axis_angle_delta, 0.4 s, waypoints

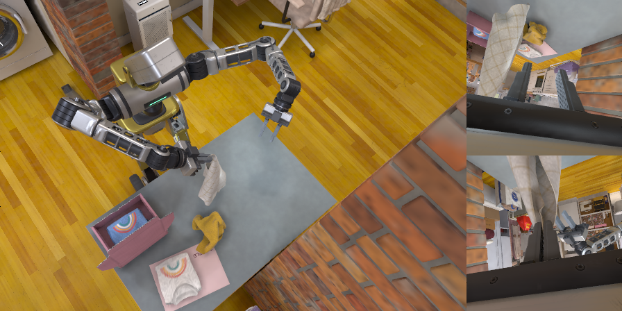R 455 8 402, 17 76 -62, -98 17 -6, 2. L 468 272 316, 32 -63 -71, 86 51 -7, 36. Base. Camera 874 -293 1546, -30 30 -90, 57 82 8

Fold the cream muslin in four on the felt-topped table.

right position: -0.3 -0.5 1.6; rotation: -0.78 0.33 0.53 7.6; gripper: 0.0
left position: -0.8 0.6 -3.2; rotation: -0.34 -0.31 -0.89 13.6
base: 0.0 0.0 0.0
